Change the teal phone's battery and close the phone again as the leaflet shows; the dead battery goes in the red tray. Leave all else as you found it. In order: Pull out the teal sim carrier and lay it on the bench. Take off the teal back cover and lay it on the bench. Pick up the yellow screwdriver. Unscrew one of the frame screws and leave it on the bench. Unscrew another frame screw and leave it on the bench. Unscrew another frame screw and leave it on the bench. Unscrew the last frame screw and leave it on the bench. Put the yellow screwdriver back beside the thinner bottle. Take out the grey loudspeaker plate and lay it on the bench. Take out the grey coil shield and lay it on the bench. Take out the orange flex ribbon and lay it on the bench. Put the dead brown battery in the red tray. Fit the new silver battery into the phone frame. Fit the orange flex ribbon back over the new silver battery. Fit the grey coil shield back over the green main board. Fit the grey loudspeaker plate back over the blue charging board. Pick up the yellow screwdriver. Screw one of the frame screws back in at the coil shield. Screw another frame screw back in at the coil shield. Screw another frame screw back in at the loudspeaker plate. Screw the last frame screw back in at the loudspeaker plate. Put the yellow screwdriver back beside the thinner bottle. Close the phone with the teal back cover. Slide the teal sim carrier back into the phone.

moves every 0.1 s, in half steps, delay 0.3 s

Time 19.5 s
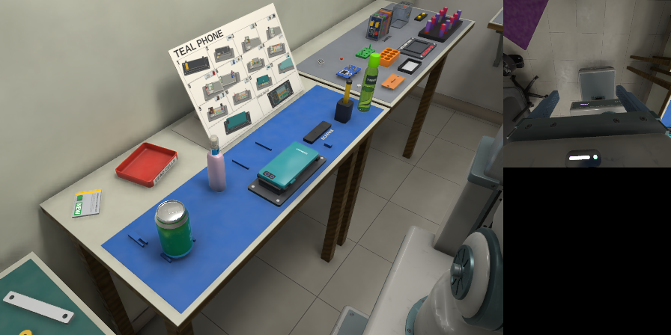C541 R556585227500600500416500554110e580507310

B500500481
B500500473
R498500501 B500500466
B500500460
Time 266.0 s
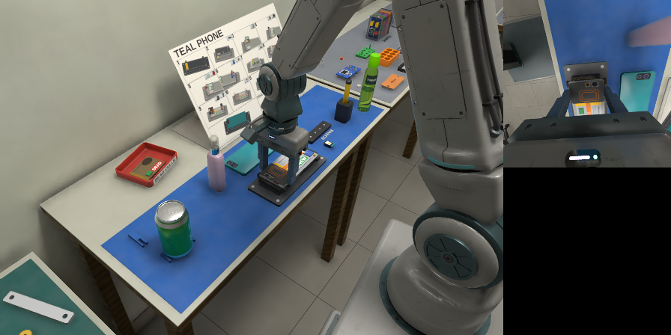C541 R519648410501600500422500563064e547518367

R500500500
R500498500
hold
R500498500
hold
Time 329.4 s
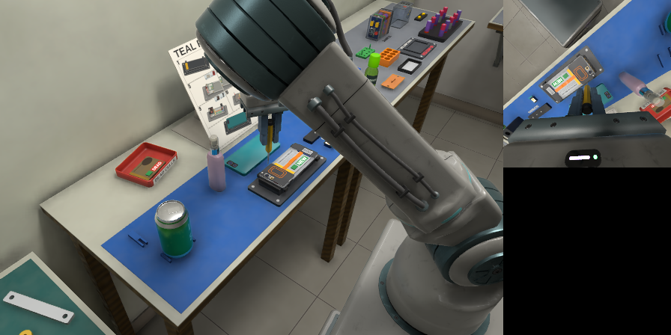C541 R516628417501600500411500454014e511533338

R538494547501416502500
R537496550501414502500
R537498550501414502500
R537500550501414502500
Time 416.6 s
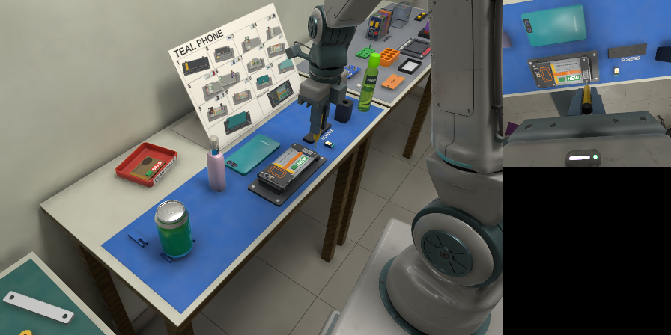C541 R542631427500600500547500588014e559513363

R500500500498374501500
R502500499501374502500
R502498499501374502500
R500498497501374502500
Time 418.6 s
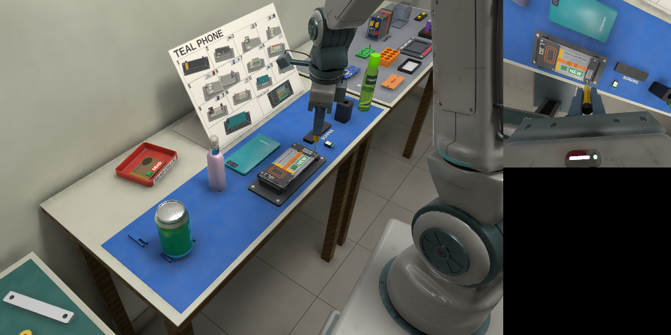C541 R542632427500600500545500589014e557514363

R500504500499630498500
R500504500500630500500
R500504500500630500500
R500504500500630500500
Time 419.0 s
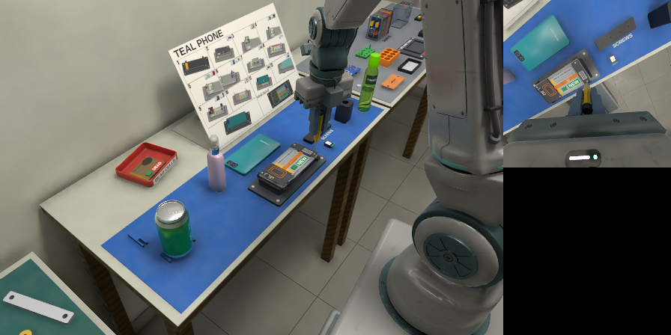C541 R542632427500600500598500521014e553514362

R500504500499628498500e461510491
R500504500499628498500
R499504498500630500500
R499504498500630500500
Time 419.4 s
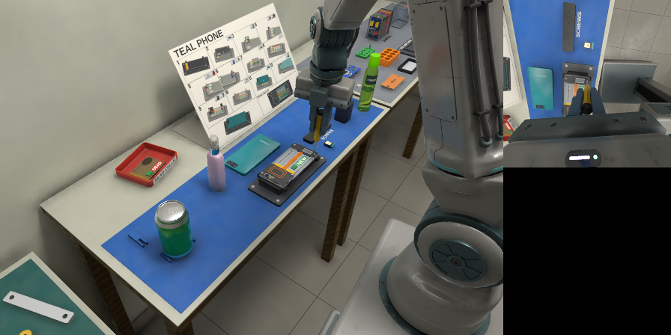C541 R542632427500600500577500437014e547516360

R499504498500630500500
R499504498499630498500
R499504498499628498500e440526488
R499504498499628498500
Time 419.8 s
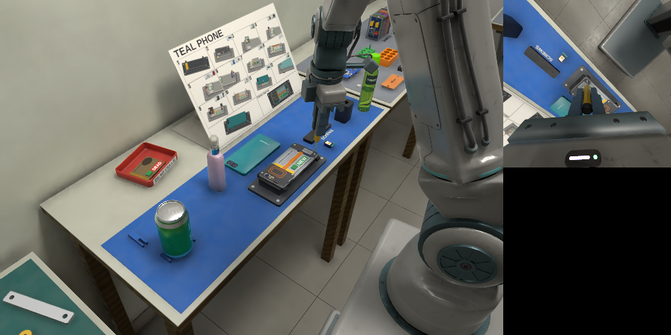C541 R542631427500600500499500400014e540518358

R497504500499622498500
R498504501499580498500
R500504500500534500500
R500504500
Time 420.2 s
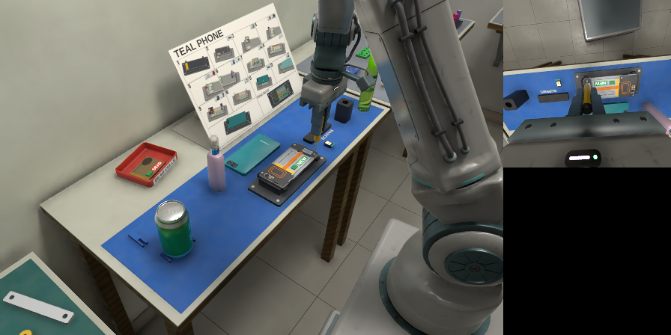C541 R542631427500600500416500446014e528523355

hold
hold
R498498501
R500494500500492500500
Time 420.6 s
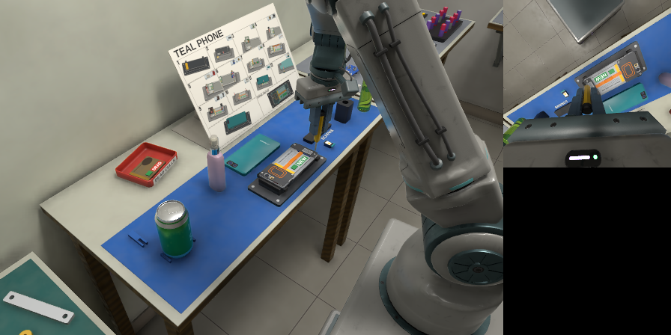C541 R542631427500600500409500459014e526524355

R500494500500452500500
R500496500501406502500
R501498502501380502500
R501498502501374502500
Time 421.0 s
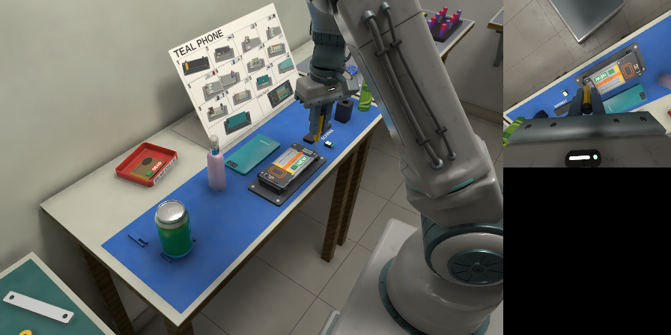C541 R542631427500600500415500448014e528523355

R500500500501374502500
R500500500500374500500
R500500500500374500500
R498498501501374502500
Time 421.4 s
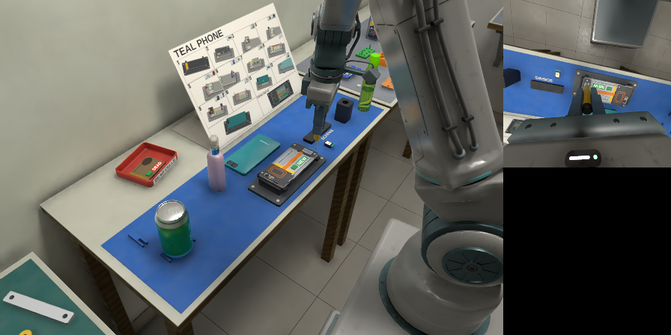C541 R542631427500600500485500401014e539518357

R500500500501374502500
R500500500500374500500
R500500500500374500500
R498498501500372500500
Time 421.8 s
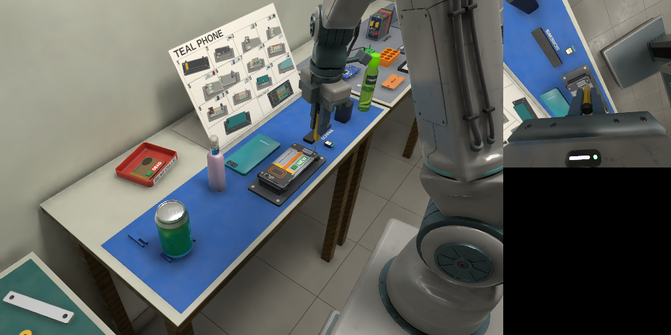C541 R542631427500600500568500427014e547515359

R500500500501372502500
R500500500500374500500
R500500500500374500500
R499500498500374500500
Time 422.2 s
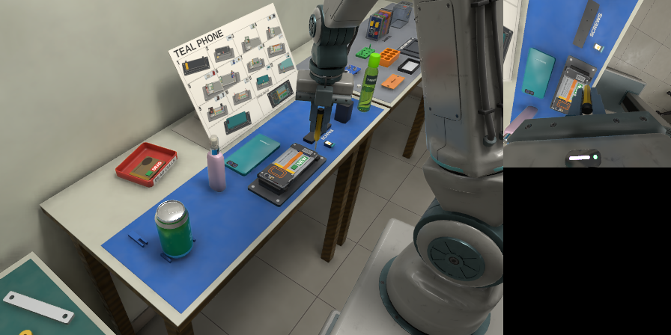C541 R542631427500600500600500508014e553514361

R499500498500374500500
R500500500500374500500
R500500500498374501500
R500500500500374503500
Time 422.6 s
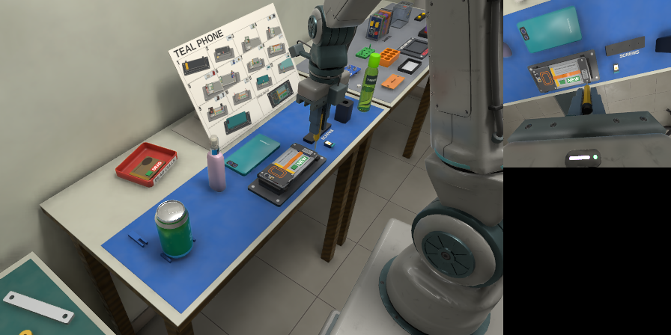C541 R542631427500600500557500582014e557514363

R500498500501372502500
R500498500501372502500
R502500499500374500500
R502500499500374500500
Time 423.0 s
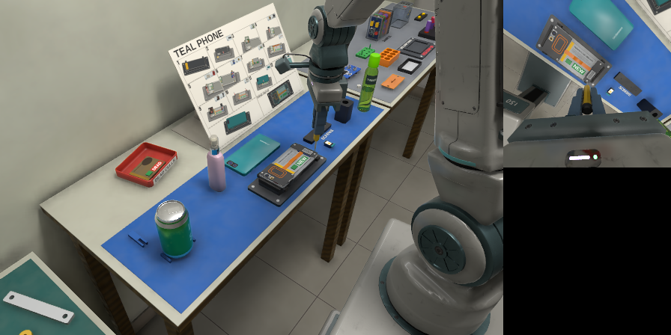C541 R542631427500600500471500596014e561513364

R500500497500374500500
R499500498501382502500
R500506500500422500500
R501510502500476500500
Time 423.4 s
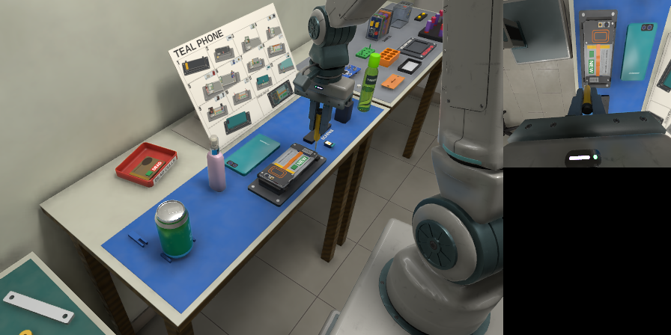C541 R542631426500600500407500537014e564513365

R500508500500544500500
R500504500500596500500
R498504501500622500500
R498504501500628500500
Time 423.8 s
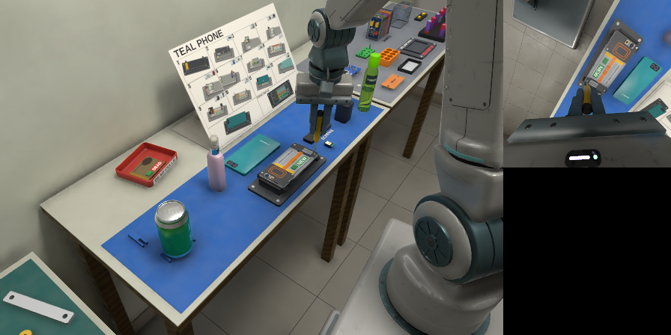C541 R542632427500600500401500516014e565513366

R498504501500630500500e475502492
R498504501500630500500
R498504501500630500500
R498504501500628500500
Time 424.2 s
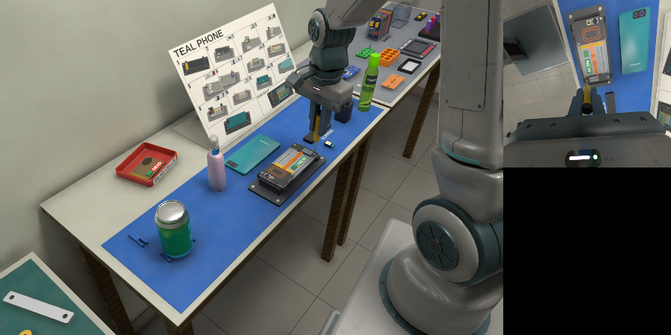C541 R542632427500600500448500585014e561513365

R498504501500628500500
R498504501500630500500
R500504500500630500500
R500504500500630500500
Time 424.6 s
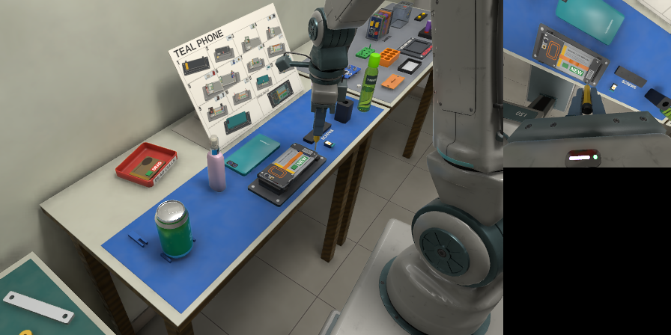C541 R542632427500600500534500594014e557514363

R500504500500628500500
R500504500499628498500
R500504500500630500500e468508493
R500504500500630500500
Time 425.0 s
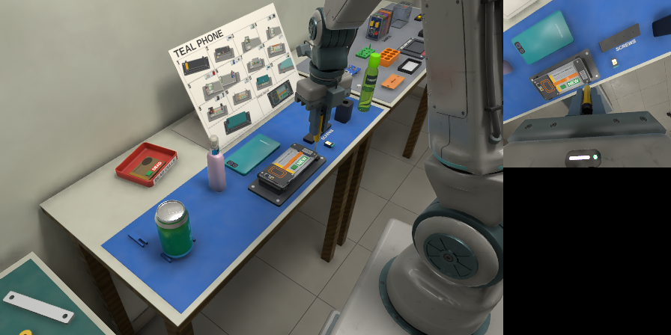C541 R542632427500600500595500532014e554514362

R500504500500630500500
R500504500499628498500
R500504500499628498500
R500504500500630500500
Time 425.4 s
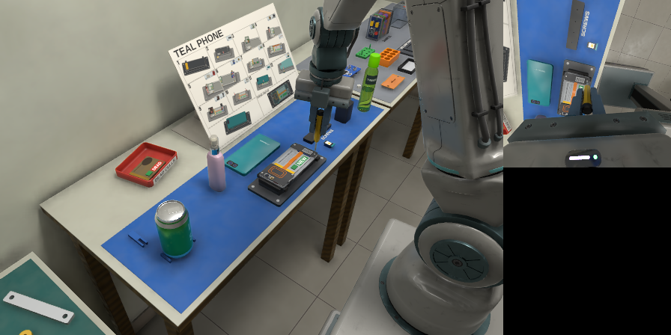C541 R542632427500600500584500446014e548515360

R500504500500630500500e453516488
R499504498500630500500
R499504498499630498500
R499504498499630498500
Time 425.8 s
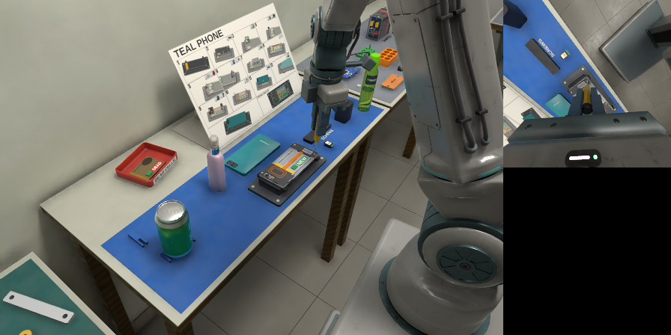C541 R542632427500600500511500401014e540518358

R497504500499628498500
R497504500499628498500
R497504500499630498500
R498504501499622498500
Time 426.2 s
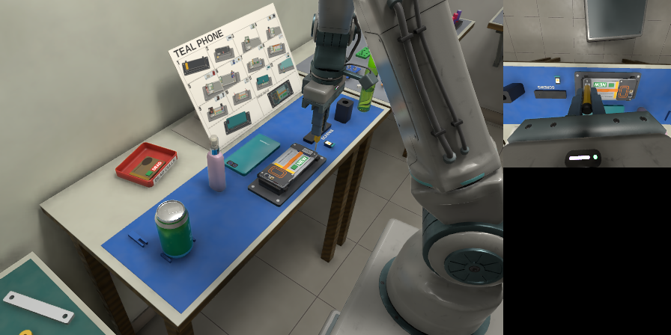C541 R542631427500600500429500430014e530522356

R498504501500580500500
R500504500500534500500
hold
hold
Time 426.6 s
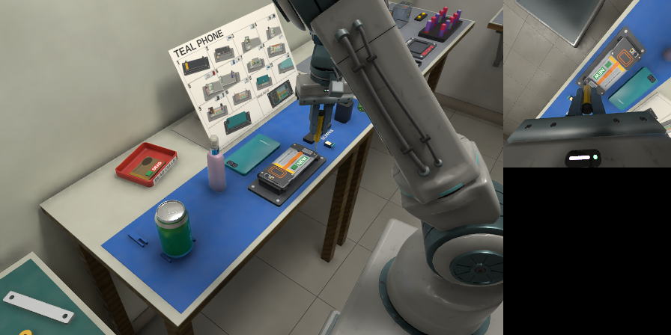C541 R542631427500600500400500499014e519529354

hold
hold
hold
hold
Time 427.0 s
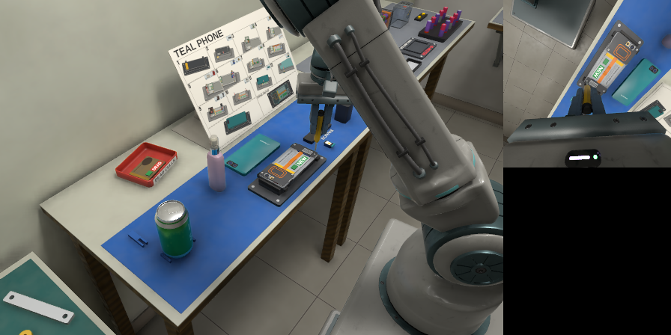C541 R542631427500600500400500502014e518530354

R498496501500496500500
R501488504500488500500
R505482512500468500500
R510480518500446500500
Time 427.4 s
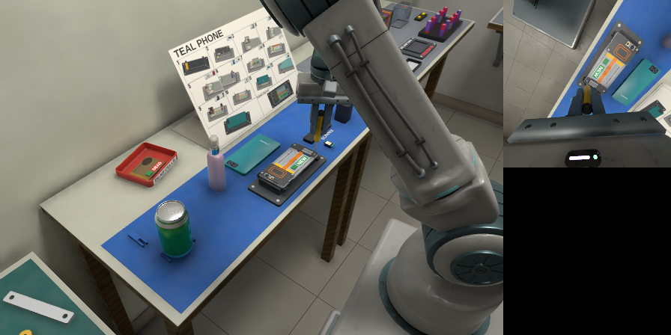C541 R542631427500600500400500501014e519529354

R512480526501426502500
R516480531501414502500
R517478533501406502500
R519478534503404500500
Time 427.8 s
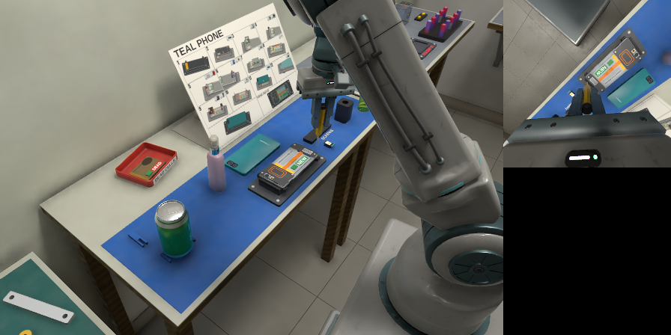C541 R544628430500600499406500466014e524526356

R517480533501406502500
R516482534501406502500
R517486533501404502500
R517488533501404502500
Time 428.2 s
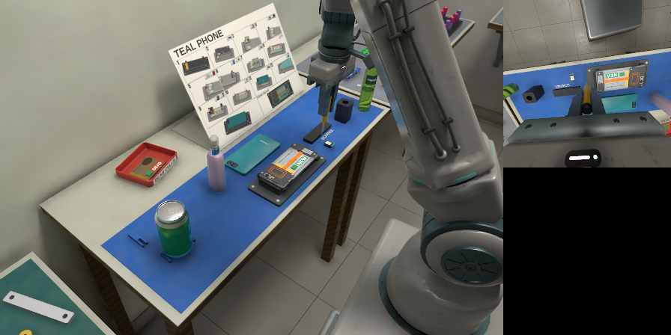C541 R548623437500600500447500415014e535521361

R517490533501404502500
R516492534500404500500
R517496533500402500500
R517498533501402502500
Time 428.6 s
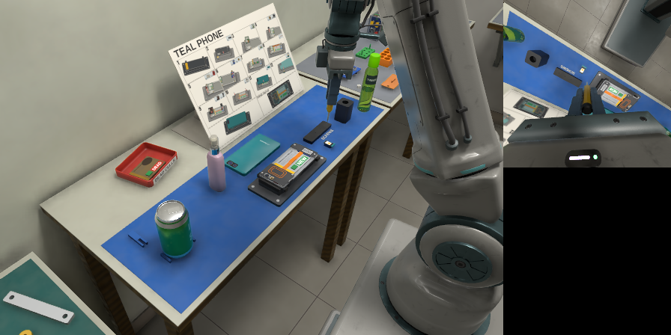C541 R551621444500600500512500401014e542520367

R517500533501404502500
R517500533503404500500
R516500534502402499500
R517500533500402500500
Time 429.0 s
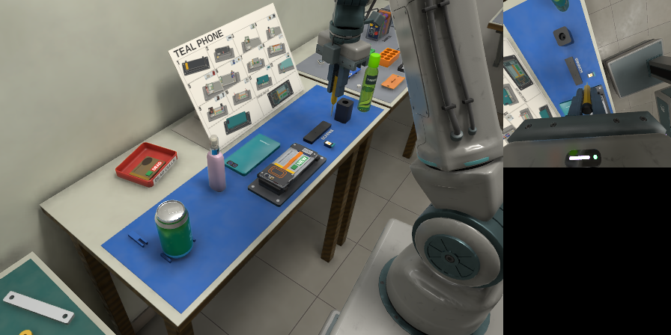C541 R555620450500600500573500431014e548520373

R517500533500404500500
R517502533501404502500
R517504533501402502500
R517506533501402502500
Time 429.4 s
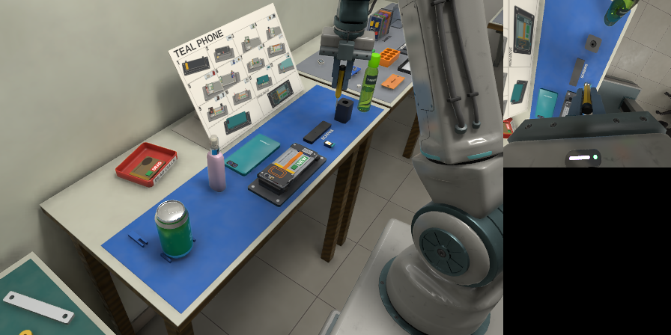C541 R558621457500600500600500493014e553522379

R517506533500404500500
R516506534500404500500
R517508533503404500500e519516528
R517510533503404500500
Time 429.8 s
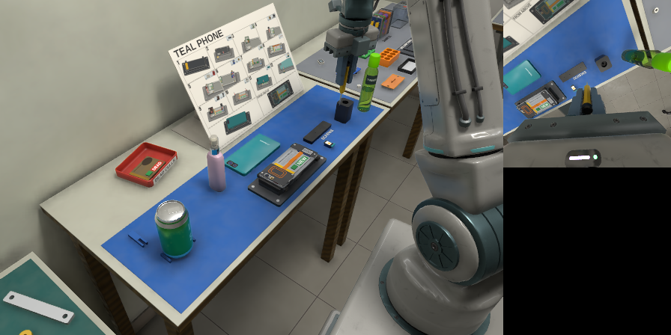C541 R562622465500600500576500565014e559524385

R516508531501408502500
R516508531500412500500
R514506525500426500500
R510506518502442499500
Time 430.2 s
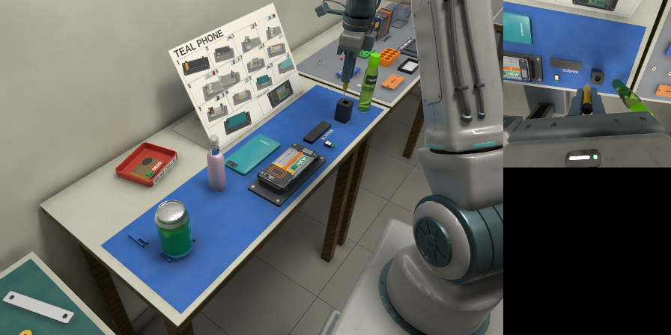C541 R565623471500600500528500596014e563527391

R506504513501460502500
R505502509501474502500
R504500505500488500500
R500500500
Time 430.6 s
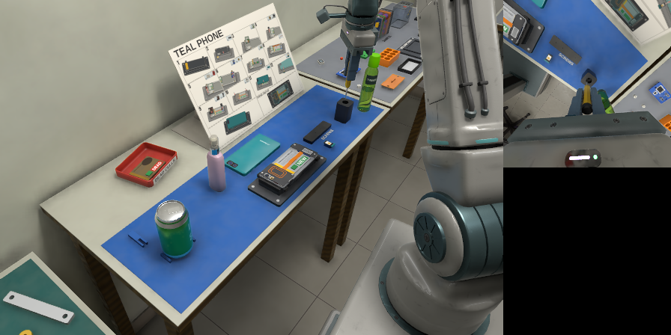C541 R567625475500600500484500599014e567530394

hold
hold
hold
hold
